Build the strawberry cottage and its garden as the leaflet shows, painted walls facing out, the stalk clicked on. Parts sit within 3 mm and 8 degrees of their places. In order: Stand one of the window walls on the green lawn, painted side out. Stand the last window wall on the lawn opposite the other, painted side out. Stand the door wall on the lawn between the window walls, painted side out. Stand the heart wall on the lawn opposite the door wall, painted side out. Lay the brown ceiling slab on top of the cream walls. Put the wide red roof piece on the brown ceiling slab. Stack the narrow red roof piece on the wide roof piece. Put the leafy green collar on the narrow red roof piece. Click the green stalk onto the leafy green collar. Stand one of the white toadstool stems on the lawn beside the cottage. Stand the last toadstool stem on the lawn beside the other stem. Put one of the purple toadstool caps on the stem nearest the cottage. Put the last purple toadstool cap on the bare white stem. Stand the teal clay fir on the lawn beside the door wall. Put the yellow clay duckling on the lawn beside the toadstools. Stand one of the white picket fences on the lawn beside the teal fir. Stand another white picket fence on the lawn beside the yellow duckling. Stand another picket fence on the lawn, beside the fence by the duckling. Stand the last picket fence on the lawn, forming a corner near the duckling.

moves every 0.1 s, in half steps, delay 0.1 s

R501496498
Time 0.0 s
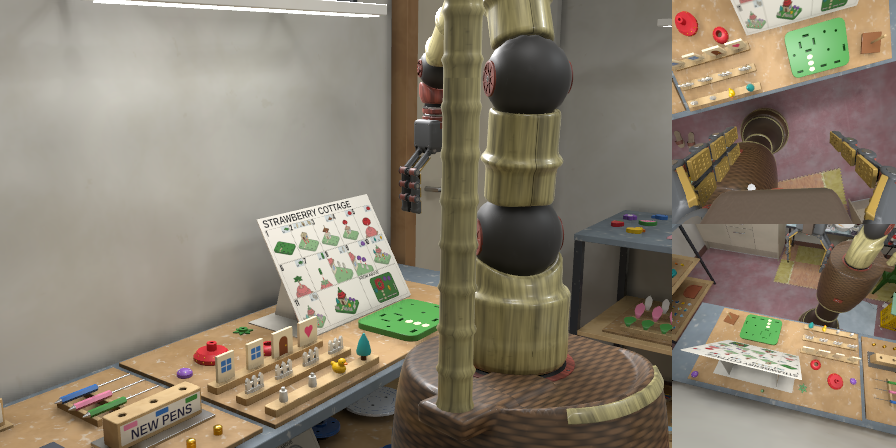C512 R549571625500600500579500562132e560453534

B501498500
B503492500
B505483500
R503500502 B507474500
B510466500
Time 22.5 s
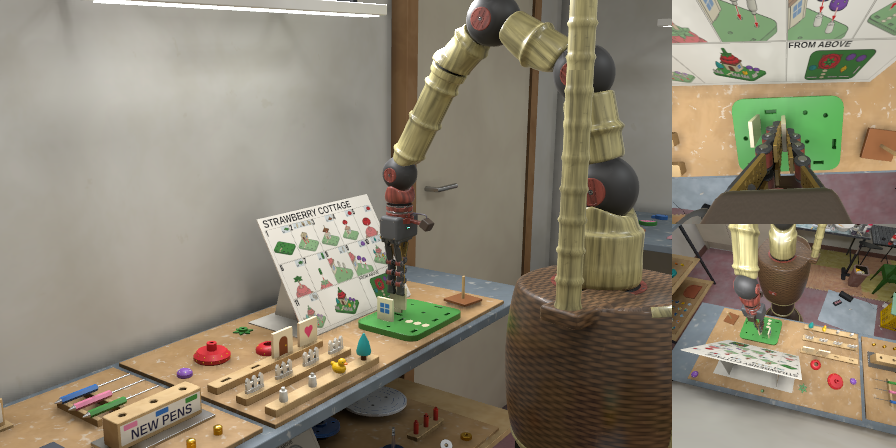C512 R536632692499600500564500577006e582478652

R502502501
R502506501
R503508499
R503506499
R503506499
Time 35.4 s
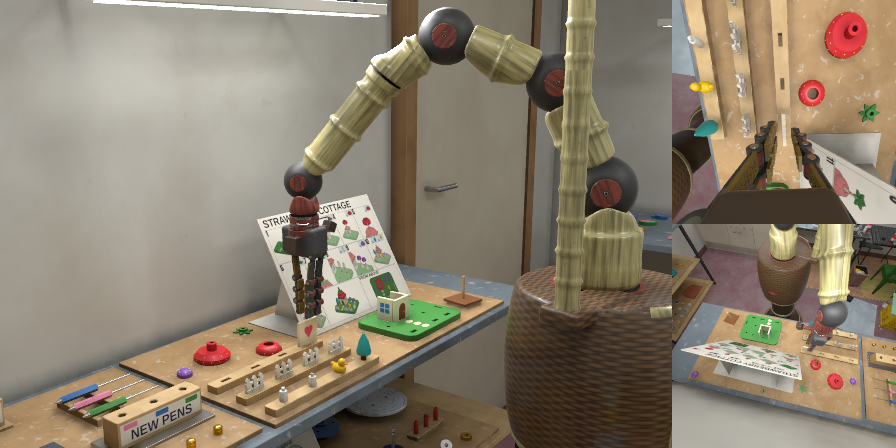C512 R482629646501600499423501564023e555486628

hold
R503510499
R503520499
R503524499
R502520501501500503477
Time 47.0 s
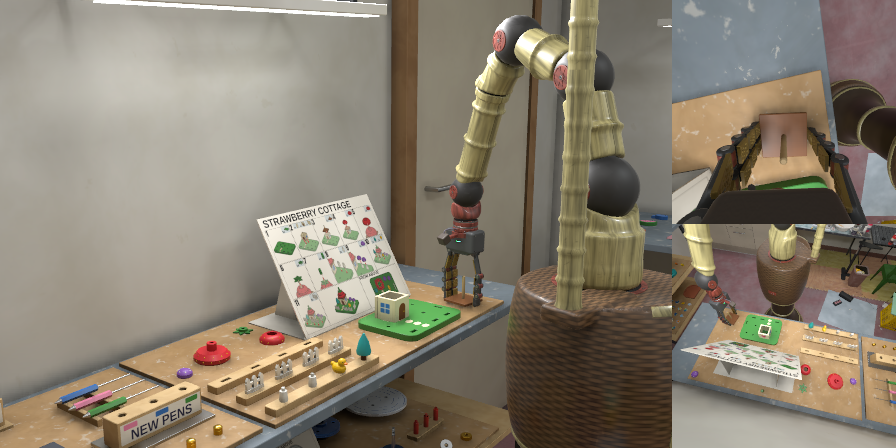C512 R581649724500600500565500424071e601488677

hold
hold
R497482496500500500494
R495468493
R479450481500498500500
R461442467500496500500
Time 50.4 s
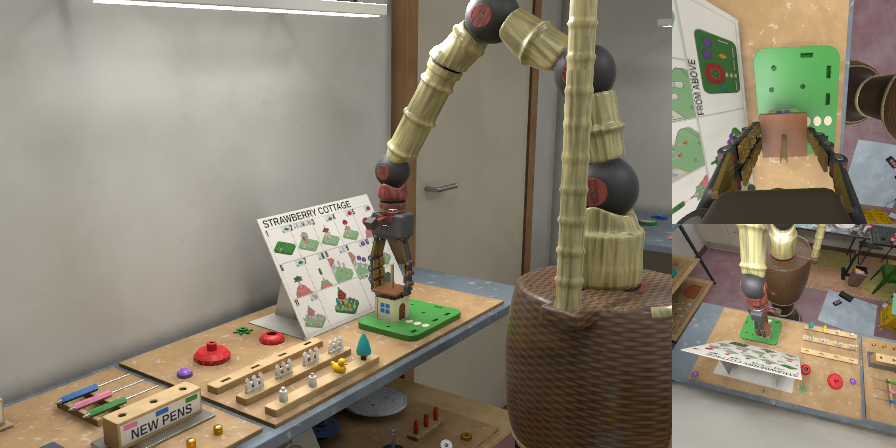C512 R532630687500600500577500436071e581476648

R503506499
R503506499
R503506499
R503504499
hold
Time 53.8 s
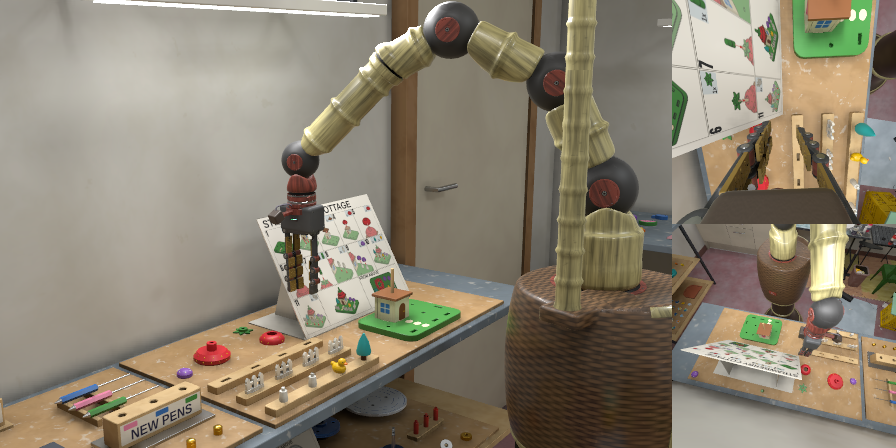C512 R478619656501600501577500436040e558483632

R406512451
R403514452
R403516452
R404518455
R407522457
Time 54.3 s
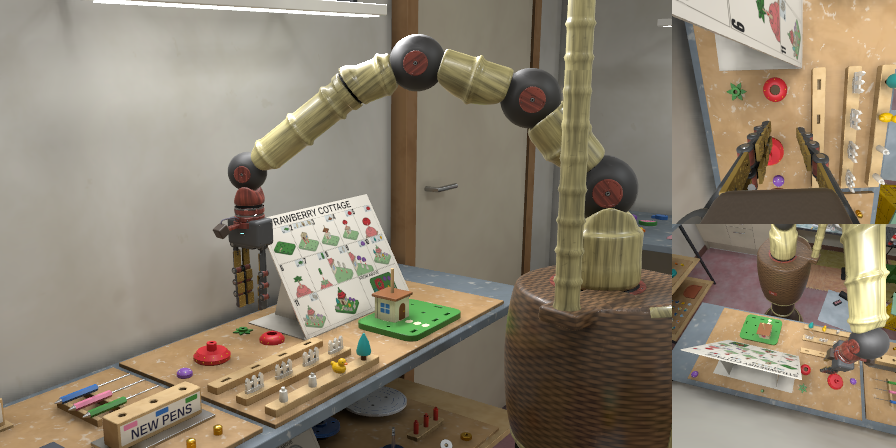C512 R450624643501600501577499436040e541499627

R412526460
R431536468
R454542479
R480538491
R495524497
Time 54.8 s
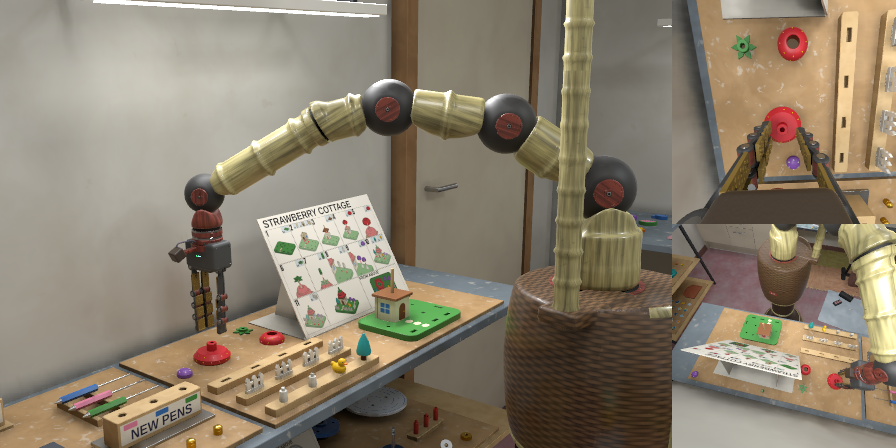C512 R431634634501600500577499436040e527519622

R503510499
R504500500
hold
hold
R503506499
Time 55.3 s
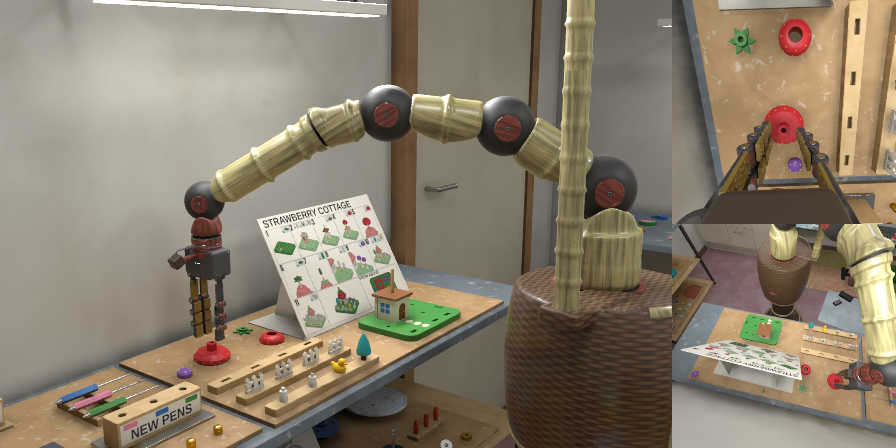C512 R431636634500600500577500436040e526522622

R503516499
R504522500
R503518499499500502476
R504514500
R504510500
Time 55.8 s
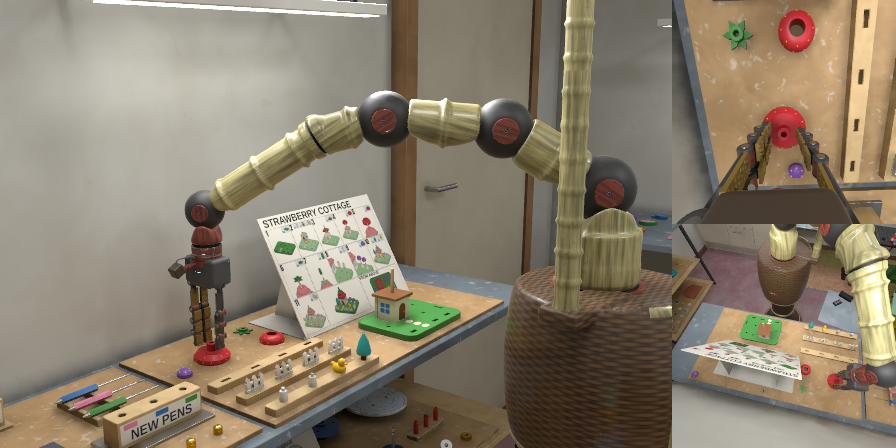C512 R431642634500600500577500436040e525525622

hold
R503498499
hold
hold
hold
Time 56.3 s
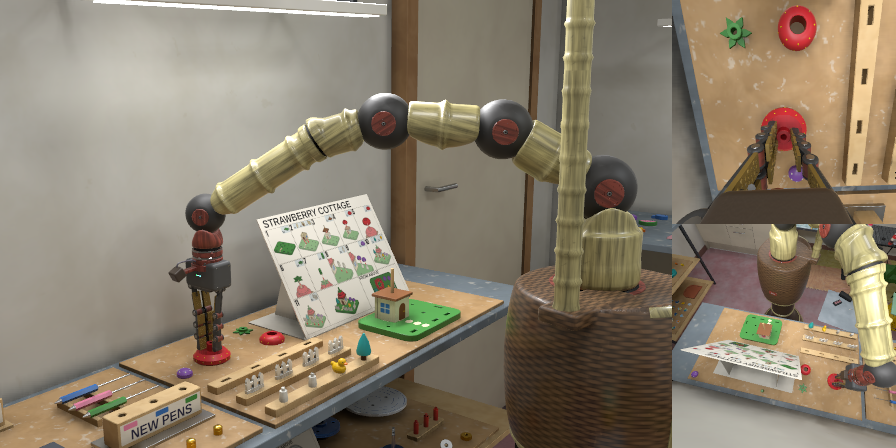C512 R431643634500600500577500436021e525526623

hold
R504494500500500500494
R505494498
hold
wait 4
R506478501
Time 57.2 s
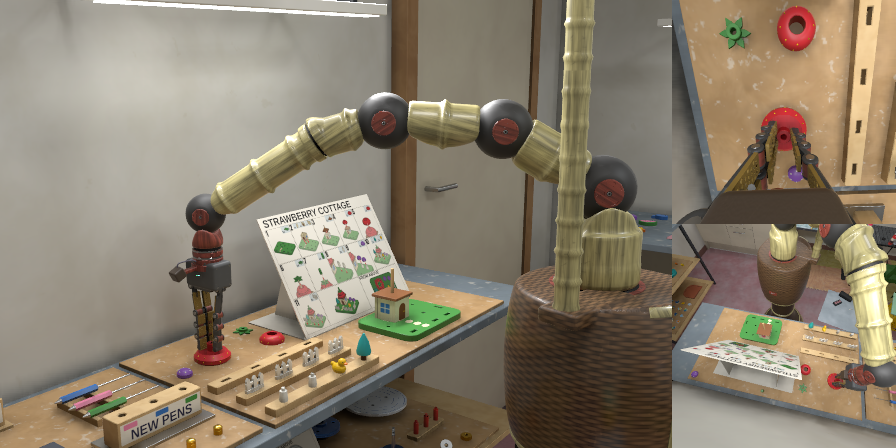C512 R431643634500600500577500436020e525526623

R513462505
R535446515
R563440526
R582440534
R591444538
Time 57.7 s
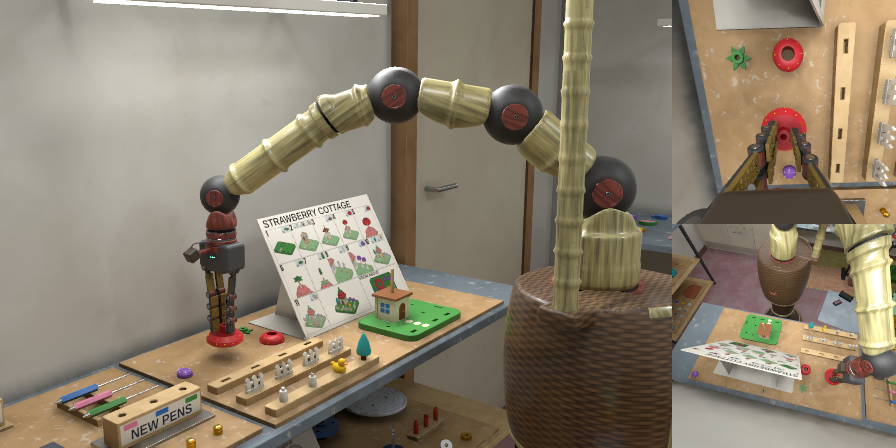C512 R440632638499600500577501436020e531514624

R593450539
R591452542
R593454543
R593452543
R592452545
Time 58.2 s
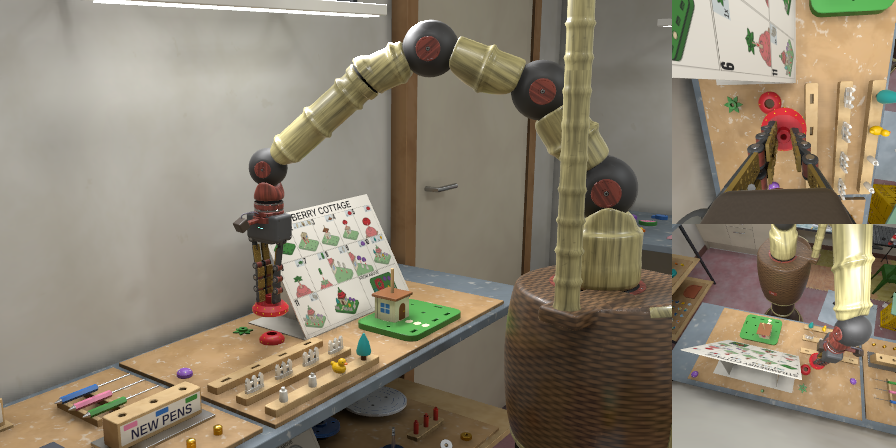C512 R464620649499600500577501436020e548492629

R594454546
R593456548
R593456550
R592460552
R592464552
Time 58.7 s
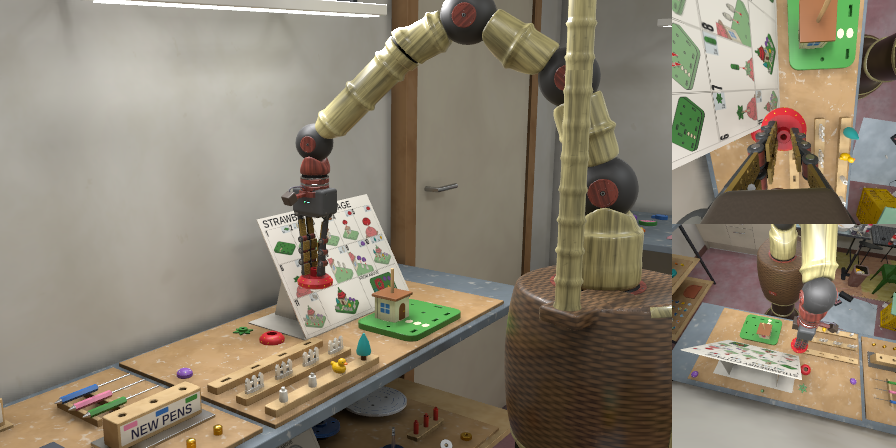C512 R489609662499600500577501436020e566477633

R595468551
R595470551
R596474554
R596478554
R592482552
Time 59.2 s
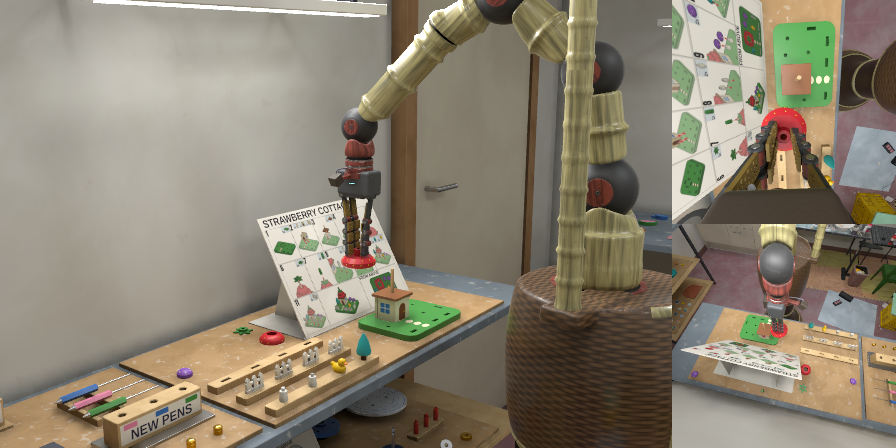C512 R514602676499600500577501436020e584467635

R587490549
R570506539
R549522527
R525526516
R510522506
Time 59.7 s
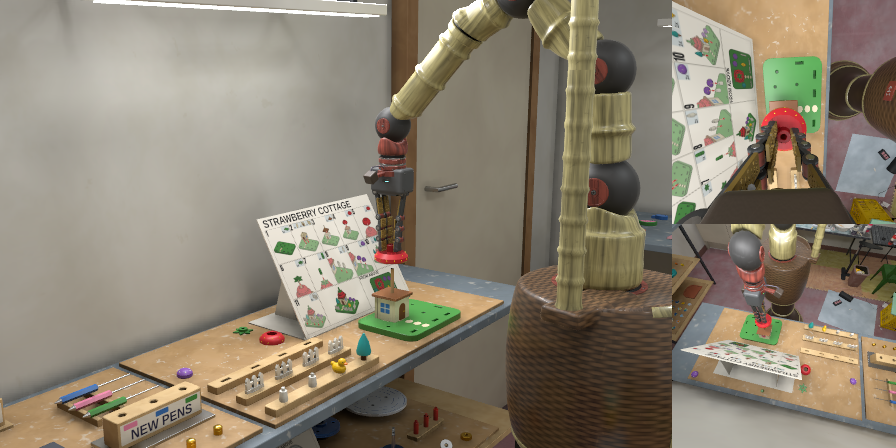C512 R532604686499600500577500436020e593465638

R504510500
hold
hold
hold
R502502501
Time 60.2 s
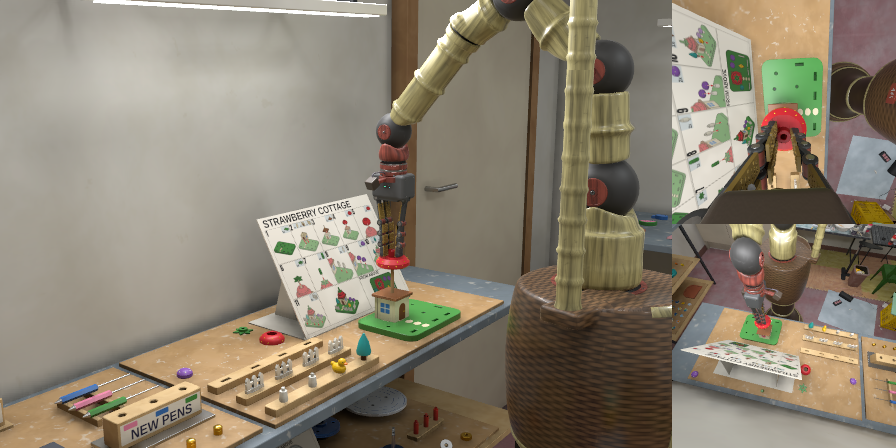C512 R532607686500600500577500436020e592466639

R501506503
R502508501
R503506499
R504504497
R503504499
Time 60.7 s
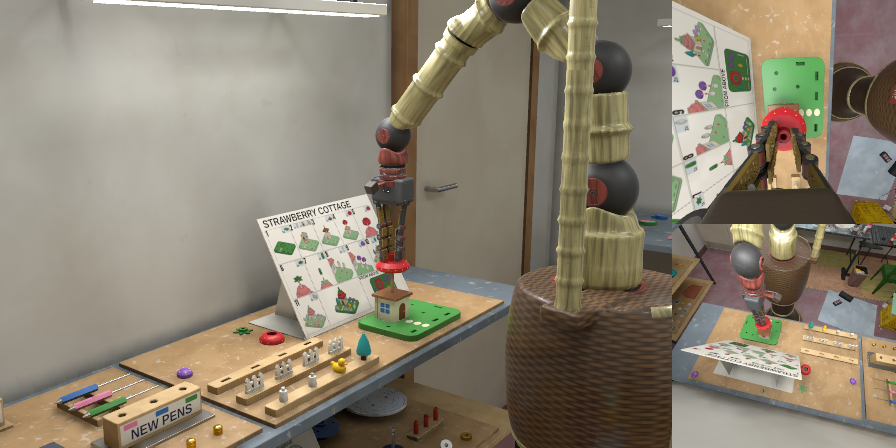C512 R532610687500600500577500436020e591467640

R503506499
R504506500
R504506500
R503506499
R503506499
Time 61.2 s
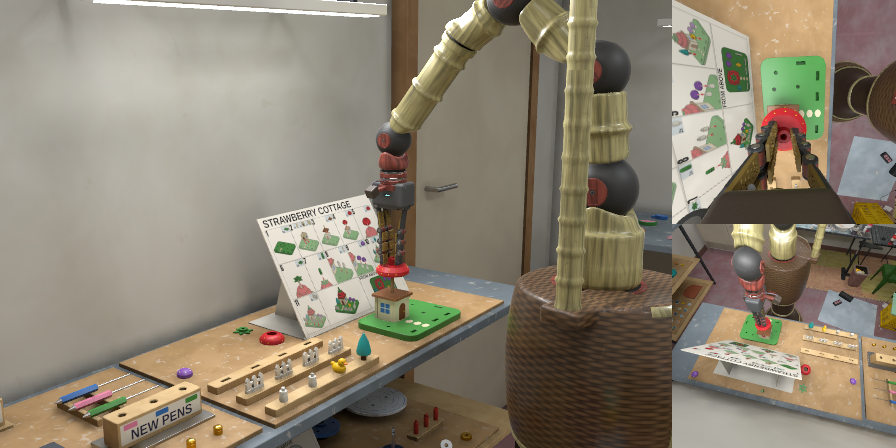C512 R532612687500600500577500436020e590468641

R503506499
R503508499
R503508499
R503506499
R503504499
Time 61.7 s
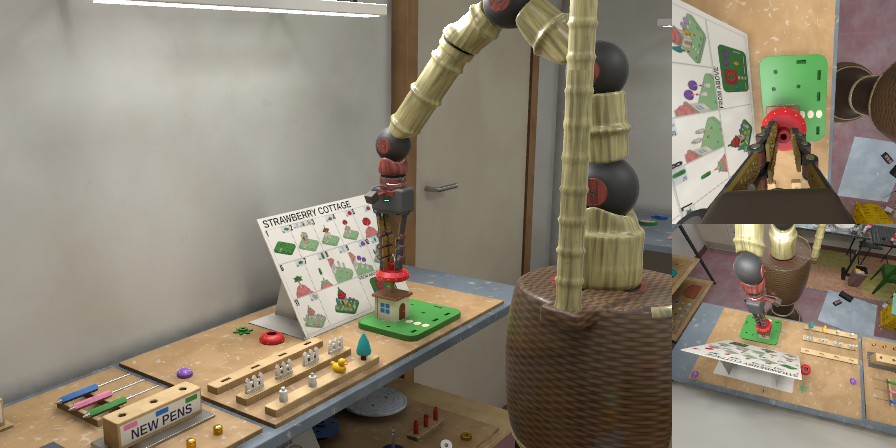C512 R532615687500600500577500436020e588469642

R503506499
R503506499
R503506499
R502506501
R504506500
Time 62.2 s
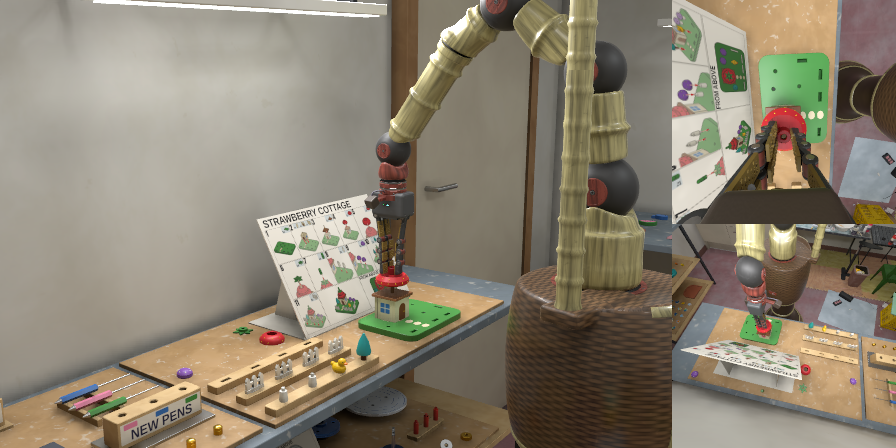C512 R532618687500600500577500436020e587470643

R504506500
R503506499
R503506499
R503506499
R503506499
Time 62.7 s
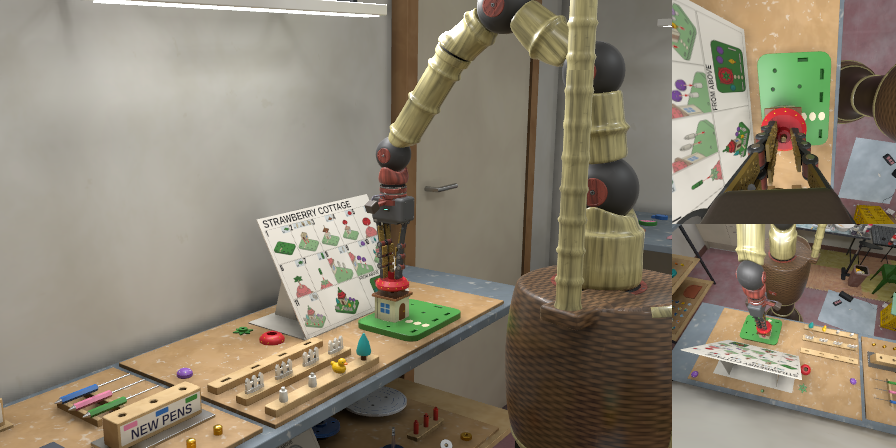C512 R532621687500600500577500436020e586472644

R503506499
R503506499
R503506499
R502506501
hold
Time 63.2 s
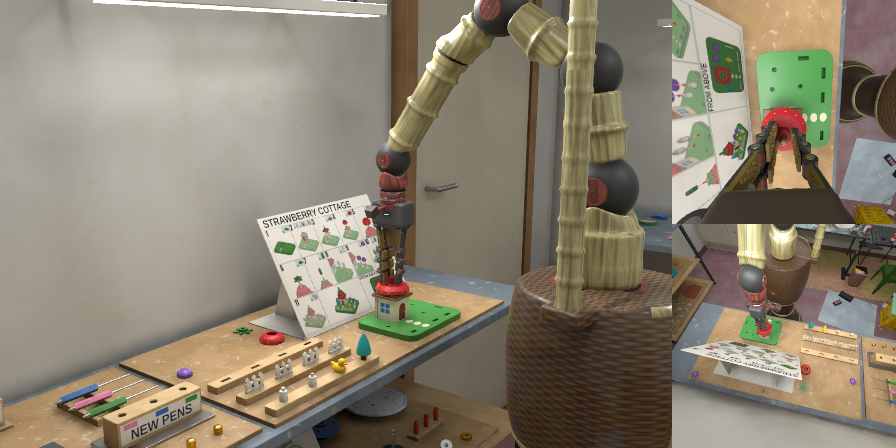C512 R532623687500600500577500436020e584473645

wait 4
R503498499
hold
hold
R503498499500500500511
hold
hold
hold
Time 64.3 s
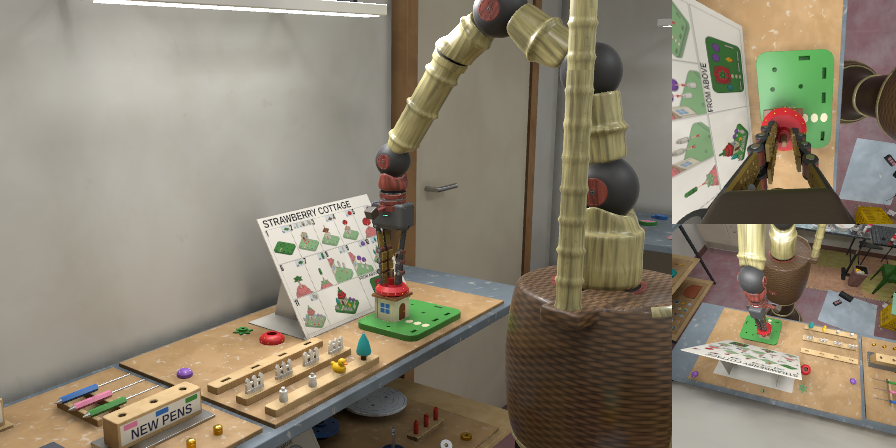C512 R532624687500600500577500436023e584473646

hold
hold
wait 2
R503482499
R501468498500500500540
R493456492502500501540
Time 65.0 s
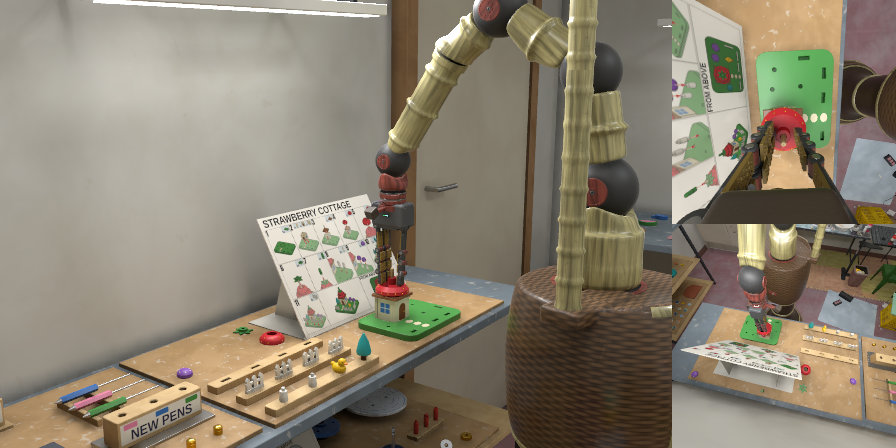C512 R532623687500600500577500436032e584473645

R484452480500498500540
R461458460500494500540
R438468442500490500540
R424480432500486500536
R419486432498484499500
